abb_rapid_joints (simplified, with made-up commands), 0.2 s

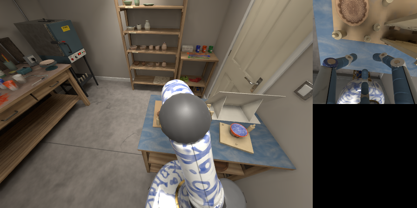R joints -65 23 -56 112 18 55 109, 447 112 157, 3 -7 -100, -30 -95 6, 45, tips 0 -30 147, 26 15 146, -27 16 147. Torso joints 554. Base. Camera 20 161 720, 70 9 -71, 12 -99 0
MoveAbsJ [-65.3,23.0,-56.2,112.0,17.8,55.2,108.8], v10, fine, tool0;
g_MoveTo 45.2;
Set_thumb [0.0,-30.2,146.5];
Set_index [26.4,15.4,146.5];
Set_middle [-26.8,15.6,146.5];
Set_torso [554.2];
Set_base [0.0,0.0,0.0];

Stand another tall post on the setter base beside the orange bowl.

MoveAbsJ [-60.9,28.5,-49.5,104.8,23.8,57.9,105.0], v300, fine, tool0;
g_MoveTo 45.3;
Set_index [26.5,15.5,146.4];
Set_middle [-26.9,15.6,146.5];
Set_base [-0.1,0.1,0.0];
